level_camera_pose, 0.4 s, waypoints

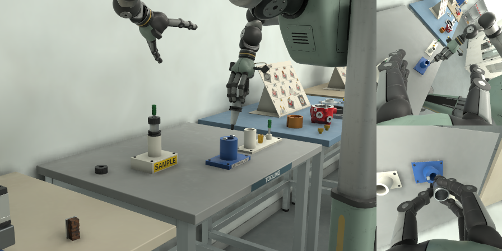R 178 278 1625, -21 93 -29, -51 -35 -78, 25, tips 0 -19 145, 23 4 143, 0 24 148, -23 5 144. L -44 68 1483, 54 46 71, 77 -60 -20, 126, tips 0 76 145, 23 -74 147, 0 -74 147, -23 -74 147. Base. Camera 1369, 0 22 97, 100 0 0
R545569656479593471449465422025t500500500i500500500m500500500r500500500 L489517621554546571577440480126t500500500i500500500m500500500r500500500 B500500500

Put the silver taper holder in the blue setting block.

R541570655494597475470475408010t500520492i500501501m500470486r500500499
